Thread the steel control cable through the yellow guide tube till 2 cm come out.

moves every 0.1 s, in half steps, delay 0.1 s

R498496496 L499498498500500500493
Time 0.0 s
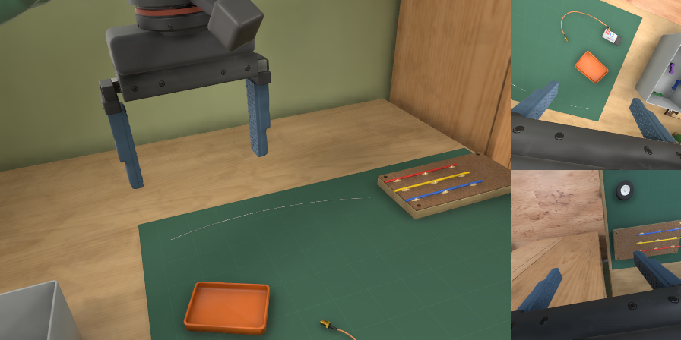C531 R625551402500600500408500460110e730515333 L487550332500600500408500460110e417515228

L508502507500494500500
L521510526500486500480
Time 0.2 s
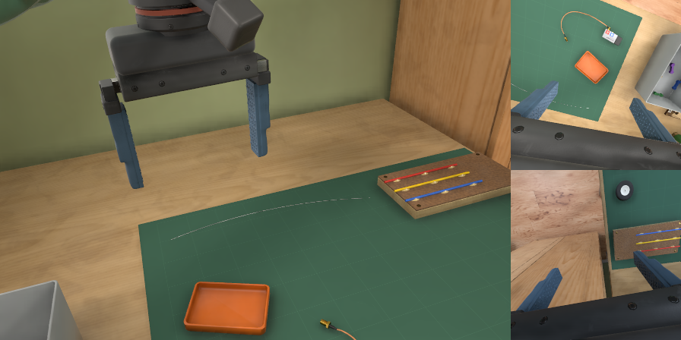C531 R625551402500600500408500460110e730515333 L487551332500600500408500460110e417515228

L537520547500478500500
L552528564500468500488
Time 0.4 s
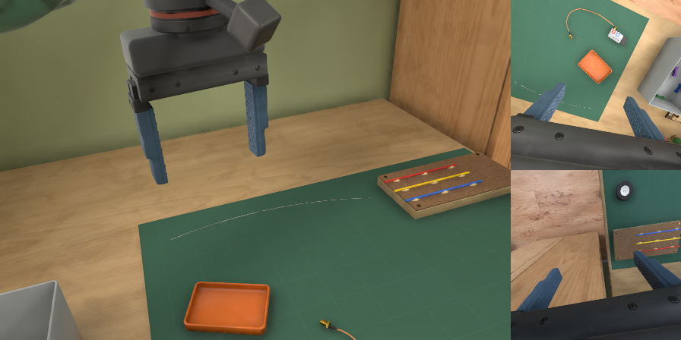C531 R625551402500600500408500460110e730515333 L490552336500600500411500454090e418515231

L561534573500464500500e546502589
R501496497 L562538575502462499487e551502589
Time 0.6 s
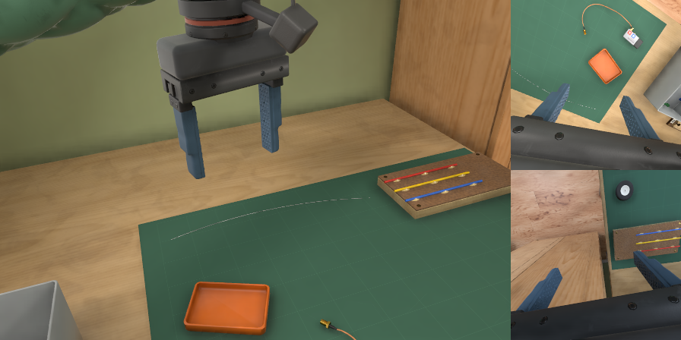C531 R625551402500600500408500460110e730515333 L496556343500600499418499443078e422515239

L558538572503462501500
R498494496 L558540572503462501487
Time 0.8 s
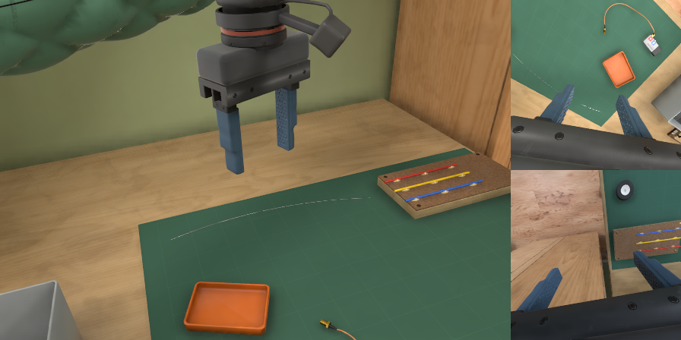C531 R626551402500600500408500460110e730515333 L503560352500600499426499432065e427514248

L559542574502462499500
L557544570502462499488e558520581
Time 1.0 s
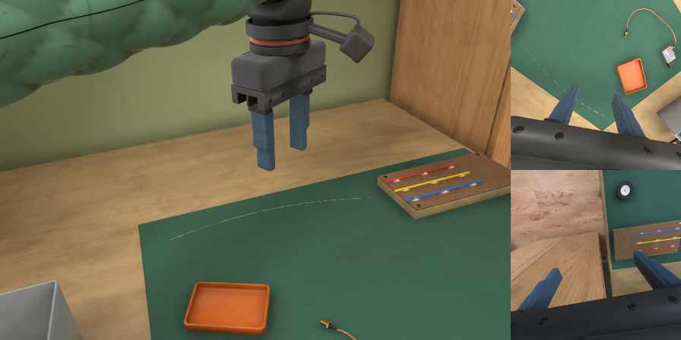C531 R625551402500600500408500460110e730515333 L509565360500600500437499423052e432515256

R498496496 L557550570502462499500e562522581
L554550568503464501487e565520578
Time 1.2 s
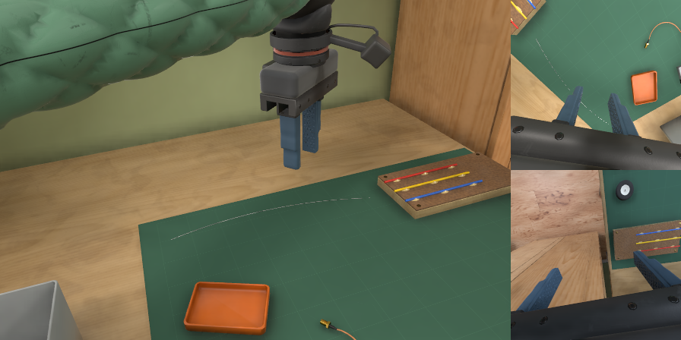C531 R625551402500600500408500460110e730515333 L515570368500600499448499414040e438517264

L553554566503464501500
L552560564502462499500
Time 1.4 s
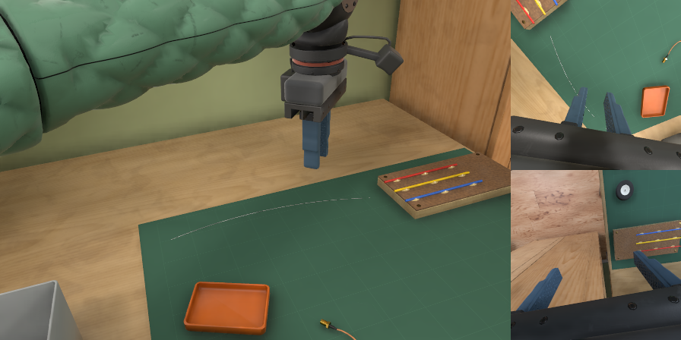C531 R625551402500600500408500460110e730515333 L521576375499600499460499408027e444518271

L548566559502462499500
R498496496 L546574556502462499500
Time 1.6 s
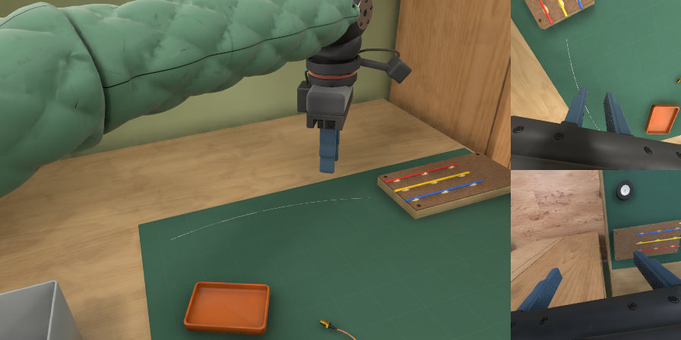C531 R625551402500600500408500460110e730515333 L527583382500600499474499404027e450521278

L537572547502466499500e559540554
L530568535502470499500
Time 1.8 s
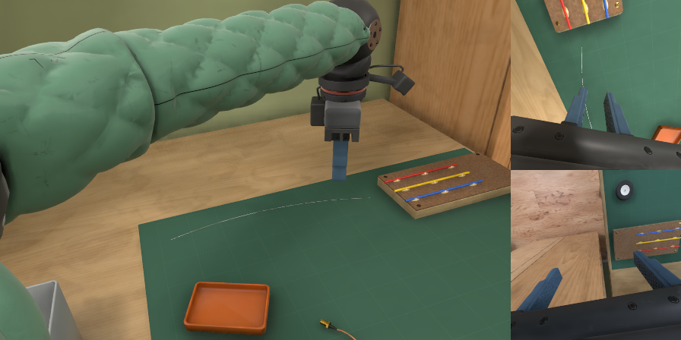C531 R625551402500600500408500460110e730515333 L531591388500600499487499401027e456525284

L519552522503476501500
L510542511503482501500
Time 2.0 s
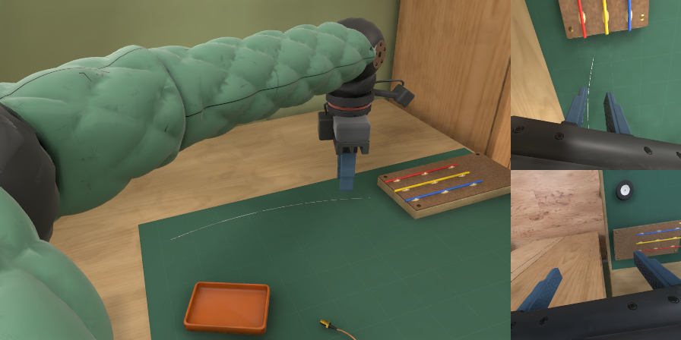C531 R625551402500600500408500460110e730515333 L534598392500600499498499400027e460528288

L504524505502490499500
L501508502500496500500
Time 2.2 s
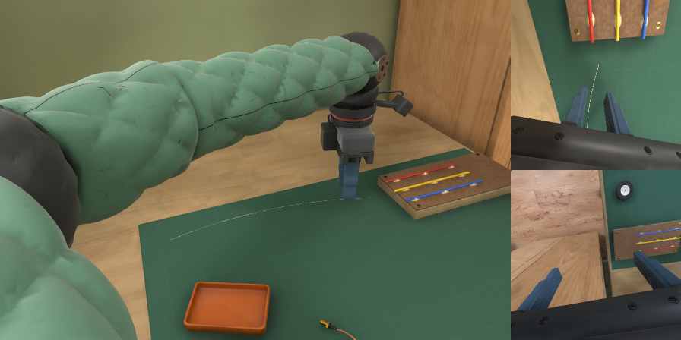C531 R625551402500600500408500460110e730515333 L535603393500600500503500400027e462531289

hold
hold
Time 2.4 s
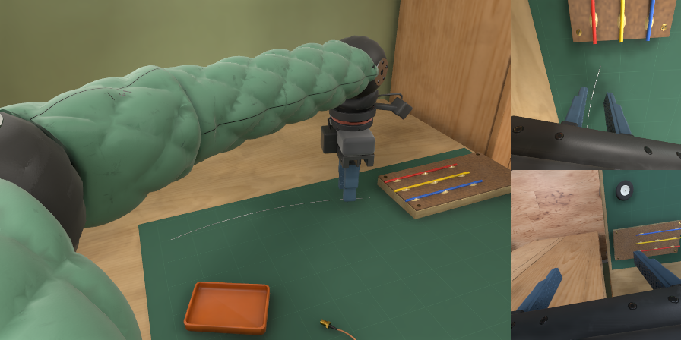C531 R625551402500600500408500460110e730515333 L535603393500600500504500400027e463532290

hold
hold
hold
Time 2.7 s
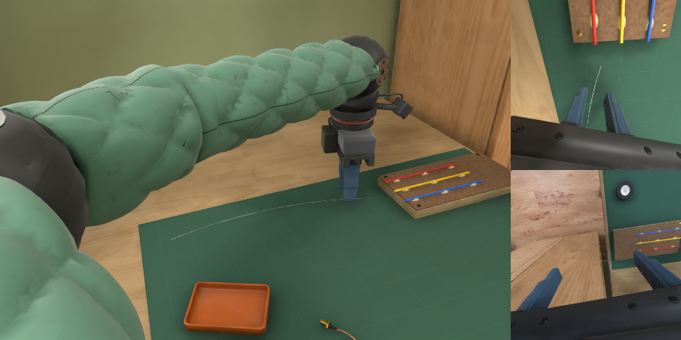C531 R626551402500600500408500460110e730515333 L535603393499600500504500400027e463532290

L497494495
hold
hold
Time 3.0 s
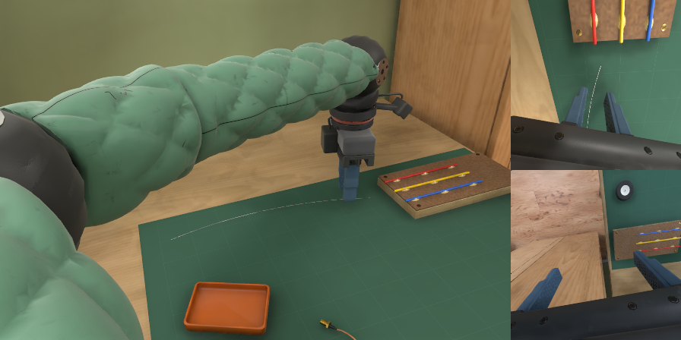C531 R625551402500600500408500460110e730515333 L535603393499600500504500400027e463531290

L498496496
hold
L499496498502500499489
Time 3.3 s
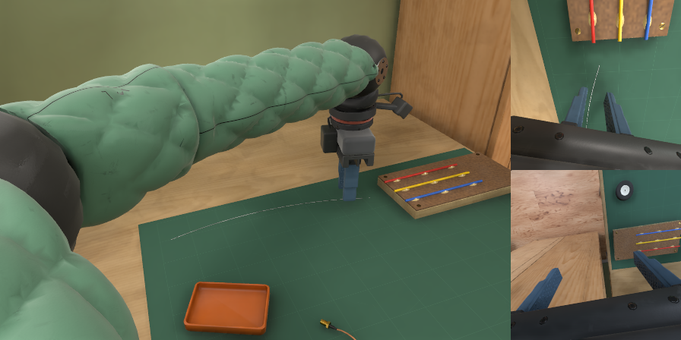C531 R625551402500600500408500460110e730515333 L535603393499600500504500400027e462531290

L500500500
L500504504500500500500
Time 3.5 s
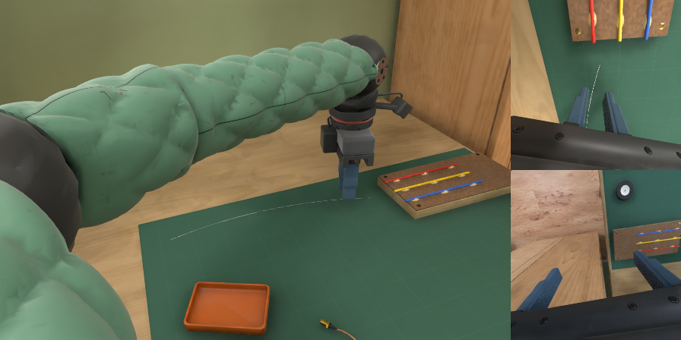C531 R625551402500600500408500460110e730515333 L535603393500600500504500400016e462531289

L500506504
L501506502
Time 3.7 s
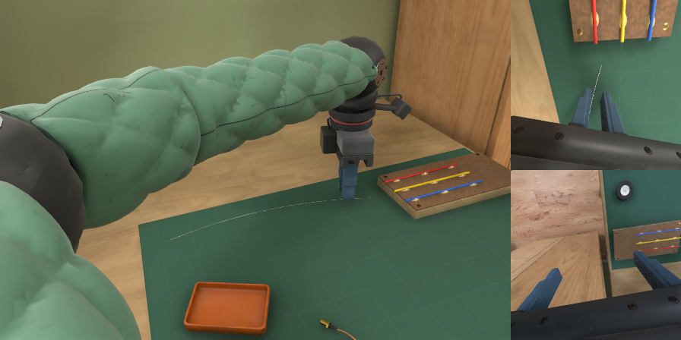C531 R625551402500600500408500460110e730515333 L535603394500600500504500400016e463532290

L499508498
L499508498
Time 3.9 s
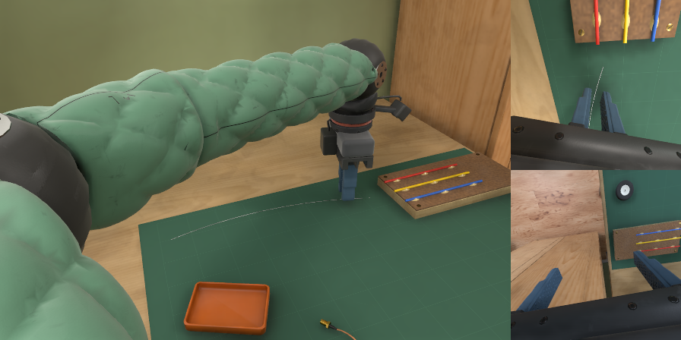C531 R625551402500600500408500460110e730515333 L535605394500600500504500400016e463533290

L498508496
L501508497
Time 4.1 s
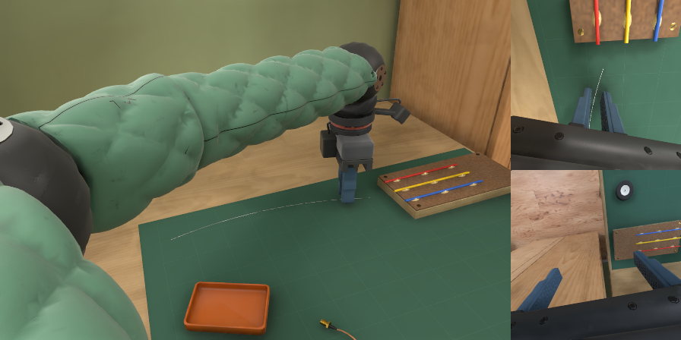C531 R625551402500600500408500460110e730515333 L535606394500600500504500400016e463533290

L501508497
L499508498
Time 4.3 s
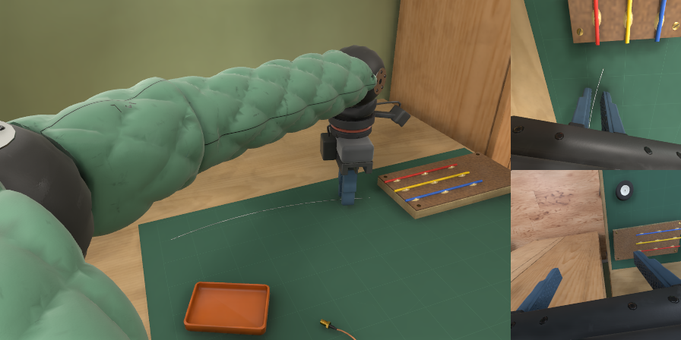C531 R625551402500600500408500460110e730515333 L535607394500600500504500400016e463534290

L499496498
hold
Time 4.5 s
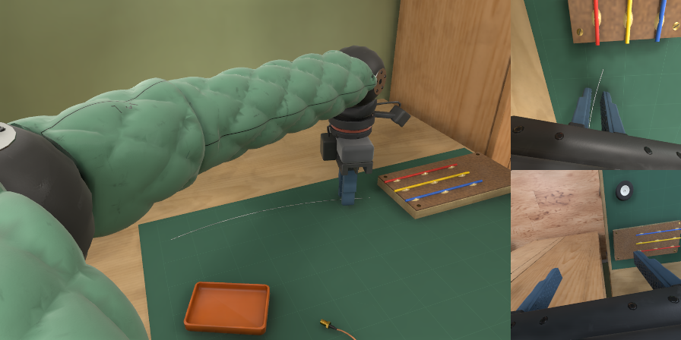C531 R625551402500600500408500460110e730515333 L535607394500600500504500400016e463534290

hold
hold
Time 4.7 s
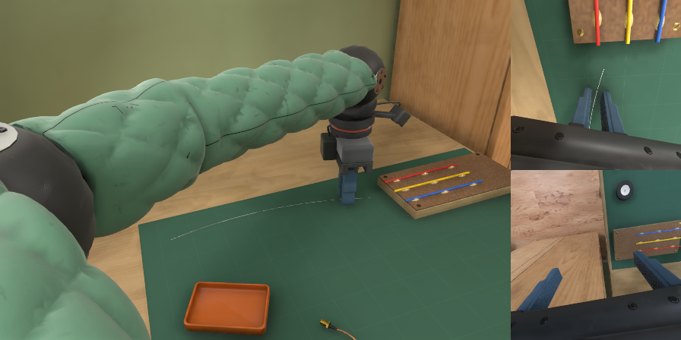C531 R625551402500600500408500460110e730515333 L535607394500600500504500400016e463534290

hold
hold
L498498496500500500484
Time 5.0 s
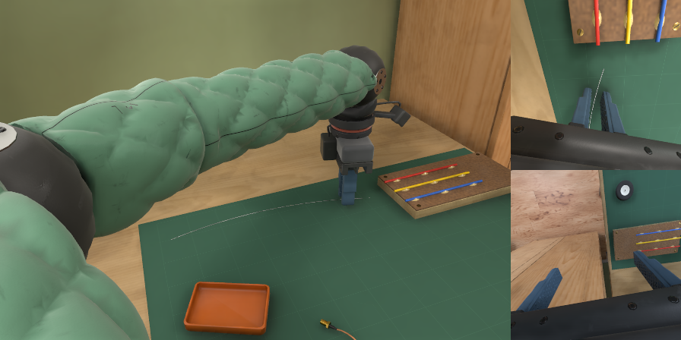C531 R625551402500600500408500460110e730515333 L535607394500600500504500400016e463534290

hold
hold
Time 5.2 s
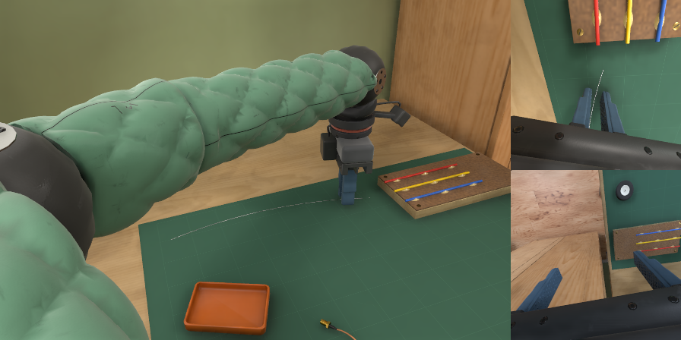C531 R625551402500600500408500460110e730515333 L535607394500600500504500400004e463534290

hold
hold
